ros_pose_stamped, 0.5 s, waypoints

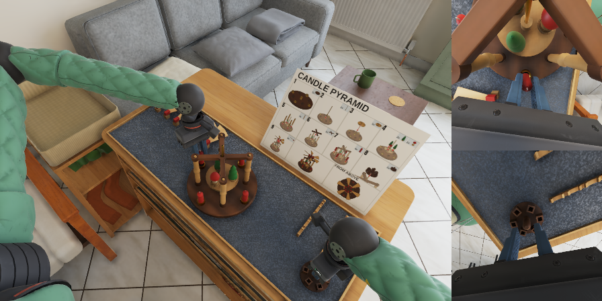R 552 -238 835, 0 0 -100, 96 -27 0, 27. L 615 231 853, -6 -20 -98, -96 27 0, 16. Camera 245 -160 1566, 48 38 -79, 63 -77 2
right_pose: {position: {x: 0.5519, y: -0.2378, z: 0.8349}, orientation: {x: 0.796, y: 0.605, z: -0.002, w: 0.001}}
right_gripper: {position: 0.0271}
left_pose: {position: {x: 0.6151, y: 0.2310, z: 0.8527}, orientation: {x: 0.600, y: -0.794, z: 0.062, w: 0.083}}
left_gripper: {position: 0.0161}

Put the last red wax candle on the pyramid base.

right_pose: {position: {x: 0.5516, y: -0.2370, z: 0.8346}, orientation: {x: 0.796, y: 0.605, z: -0.002, w: 0.001}}
left_pose: {position: {x: 0.6147, y: 0.2318, z: 0.8490}, orientation: {x: 0.600, y: -0.793, z: 0.062, w: 0.083}}
left_gripper: {position: 0.0002}
